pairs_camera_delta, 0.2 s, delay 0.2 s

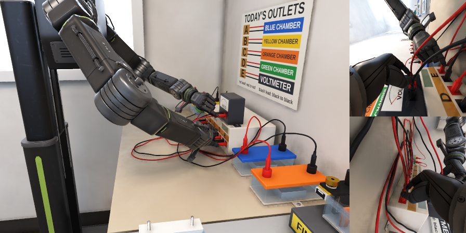R 159 100 909, 76 42 50, -31 -43 85, 0, tips 18 35 103, 15 49 105, 5 37 53, -9 36 47, -18 35 43. L 156 -8 927, 82 57 -6, 3 5 100, 0, tips 18 -32 104, 14 -47 105, 5 -37 56, -8 -35 50, -18 -34 45. Base. Camera 410, 0 -95 -30

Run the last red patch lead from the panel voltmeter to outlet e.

R: position x=-2 y=+2 z=-1 rotation rx=-0.1 ry=+0.3 rz=+0.0 thumb thumb_x=-2 thumb_y=+13 thumb_z=-5 index index_x=+1 index_y=-17 index_z=-7 middle middle_x=+0 middle_y=-1 middle_z=+0 ring ring_x=+0 ring_y=+0 ring_z=+0 little little_x=+0 little_y=+0 little_z=+0 | L: position x=-3 y=+2 z=+1 rotation rx=+0.1 ry=-0.1 rz=-0.1 thumb thumb_x=-4 thumb_y=-8 thumb_z=-3 index index_x=+1 index_y=+10 index_z=-4 middle middle_x=+0 middle_y=+0 middle_z=+0 ring ring_x=-1 ring_y=-1 ring_z=-1 little little_x=+0 little_y=+1 little_z=-1 | base forward=+1 left=+0 turn_left=+0.0
